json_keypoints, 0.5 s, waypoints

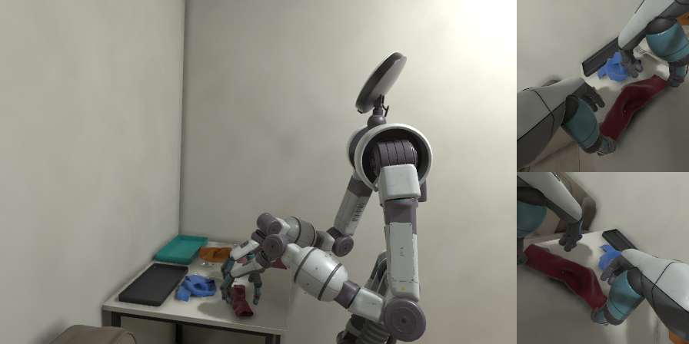R 531 58 57, 0 -1 -100, 92 40 0, 69, tips 21 13 153, 30 103 154, 6 103 154. L 488 213 57, 0 0 -100, -100 -2 0, 77, tips 22 -9 153, 30 -107 155, 6 -107 155. Base. Camera 266 1400 704, 16 -98 -14, -98 -17 6
{"right": {"points": [531.7, 58.3, 176.7, 490.6, 39.9, 56.9, 572.1, 75.2, 56.5], "thumb": [21.0, 13.5, 153.2], "index": [30.3, 102.5, 154.4], "middle": [5.9, 103.0, 154.5]}, "left": {"points": [487.6, 212.2, 177.5, 439.2, 211.4, 57.4, 536.3, 213.8, 57.6], "thumb": [21.6, -9.2, 153.4], "index": [30.4, -106.7, 154.6], "middle": [6.0, -106.8, 154.6]}, "base": [0.0, 0.0, 0.000]}

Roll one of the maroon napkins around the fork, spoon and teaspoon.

{"right": {"points": [535.0, 60.7, 140.3, 493.7, 42.2, 20.5, 575.7, 77.8, 20.1], "thumb": [21.1, 13.2, 153.2], "index": [30.3, 102.7, 154.4], "middle": [5.8, 102.6, 154.5]}, "left": {"points": [485.9, 210.2, 140.9, 437.0, 208.2, 21.0, 534.7, 211.7, 20.9], "thumb": [21.6, -9.1, 153.4], "index": [30.3, -106.1, 154.6], "middle": [6.1, -107.0, 154.6]}, "base": [0.0, 0.2, 0.000]}
